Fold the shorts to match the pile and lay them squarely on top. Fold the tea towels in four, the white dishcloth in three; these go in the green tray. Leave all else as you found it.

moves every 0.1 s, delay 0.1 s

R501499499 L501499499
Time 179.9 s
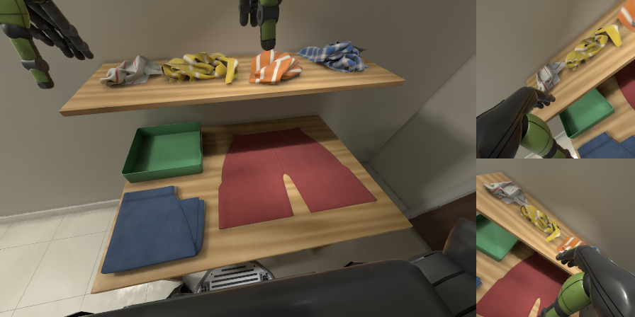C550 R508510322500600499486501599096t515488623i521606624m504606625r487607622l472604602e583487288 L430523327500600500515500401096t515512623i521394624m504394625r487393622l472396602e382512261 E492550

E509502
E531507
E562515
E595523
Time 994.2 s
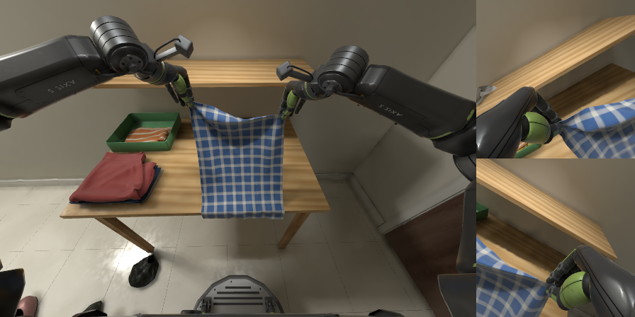C546 R539566371483597519501481598000t515534624i522547624m504546625r488547622l472549609e609543297 L465555372521596518499519402000t515459625i517449626m504455625r487453622l473451610e393530295 E500546

hold
hold
hold
hold
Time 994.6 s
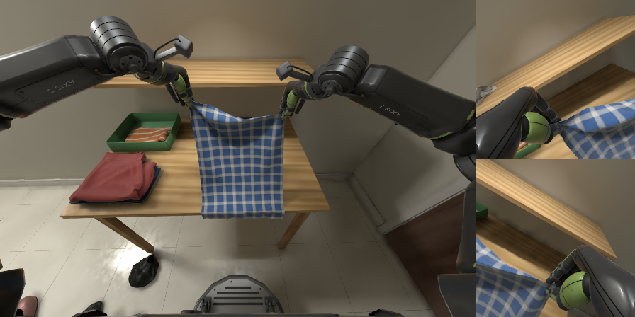C546 R539566371483597519501481598000t515534624i522547624m504546625r488547622l472549609e609543297 L465555372521596518499519402000t515459625i517449626m504455625r487453622l473451610e393530295 E500546

hold
hold
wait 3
R500498504501500500500 L500499503501500500500
R500498508 L500499508502500500500
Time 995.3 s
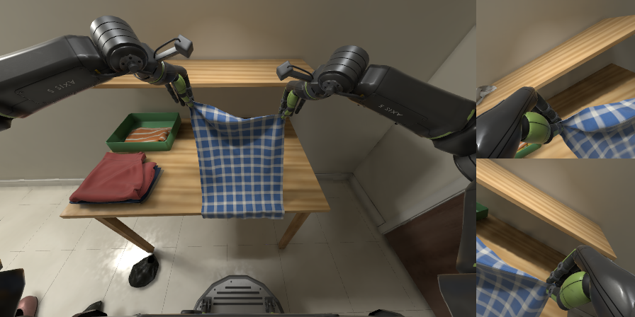C546 R539565371483597519501481598000t515534624i522547624m504546625r488547622l472549609e609543298 L465555372521596518499519402000t515459625i517449626m504455625r487453622l473451610e393530295 E500546

R500499511502500501500 L500499511502500500500
R500499512 L500499512502500500500
R500499512502500500500 L500498513502500500500
R500499513503500500500 L500498513503500500500
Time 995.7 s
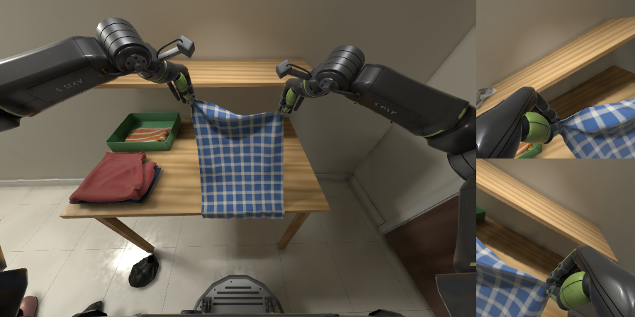C546 R539565377482596521501479598000t515534624i522547624m504546625r488547622l472549609e607544299 L465555378521596521499521402000t515459625i517449626m504455625r487453622l473451610e395531297 E500546

R500499513503500500500 L501499513503500500500
R500498513503500500500 L501499513502500500500
R500498513 L500498513502500500500
R500499512502500500500 L500498512503500500500
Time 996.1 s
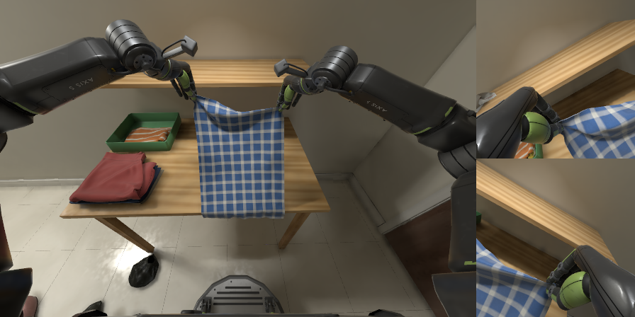C546 R539565384483595525501475597000t515534624i522547624m504546625r488547622l472549609e605544301 L465555384521595524499524403000t515459625i517449626m504455625r487453622l473451610e398532299 E500546

R500499510503500500500 L500499510
R500498508 L499499508502500500500
R500498505 L500499505
hold
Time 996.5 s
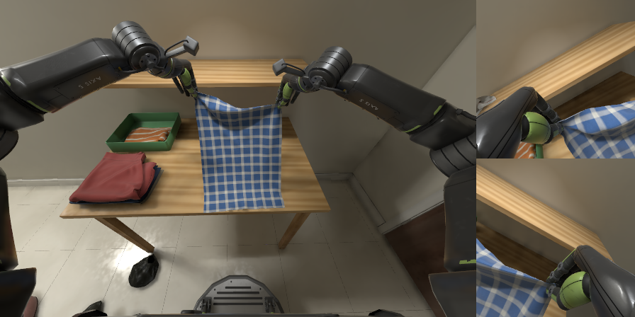C546 R539565388483595527501473596000t515534624i522547624m504546625r488547622l472549609e603545302 L465555389521594527499527404000t515459625i517449626m504455625r487453622l473451610e399532301 E500546

hold
L500498498
hold
hold
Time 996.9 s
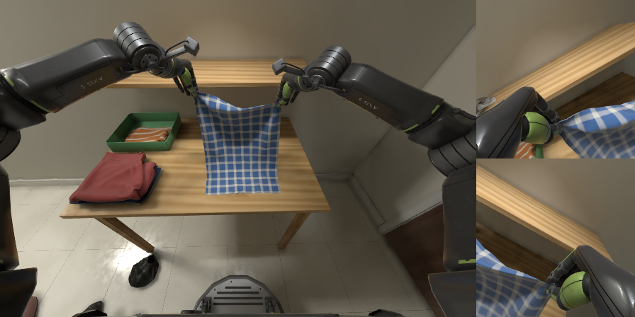C546 R539565389483595527501473596000t515534624i522547624m504546625r488547622l472549609e603545302 L465555389521594527499528404000t515459625i517449626m504455625r487453622l473451610e399532301 E500546

hold
hold
L500498498
hold
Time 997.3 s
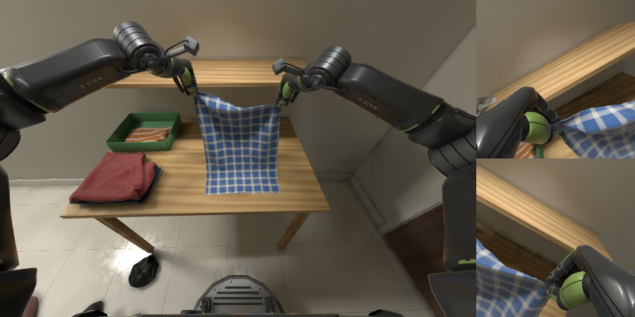C546 R539565389483595527501473596000t515534624i522547624m504546625r488547622l472549609e603545302 L465554389521594527499528404000t515459625i517449626m504455625r487453622l473451610e399532301 E500546

hold
hold
hold
hold
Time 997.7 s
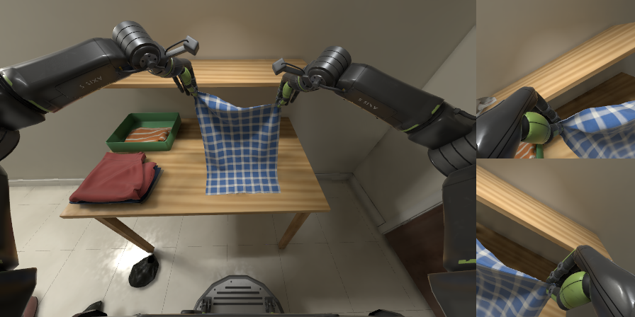C546 R539565389483595527501473596000t515534624i522547624m504546625r488547622l472549609e603545302 L465554389521594527499528404000t515459625i517449626m504455625r487453622l473451610e399532301 E500546

hold
hold
hold
hold
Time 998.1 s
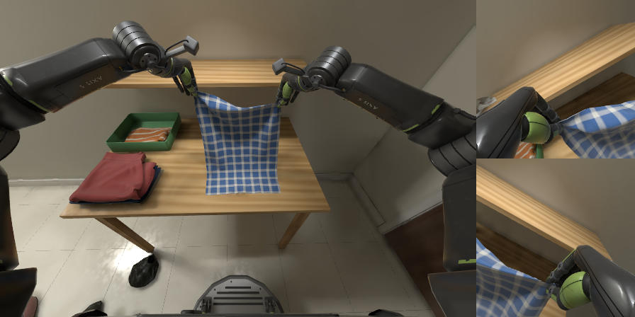C546 R539565389483595527501473596000t515534624i522547624m504546625r488547622l472549609e603545302 L465554389521594527499528404000t515459625i517449626m504455625r487453622l473451610e399532301 E500546

hold
hold
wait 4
R500505500 L500506499501500500500
R500512502501500500500 L500512500503500500500
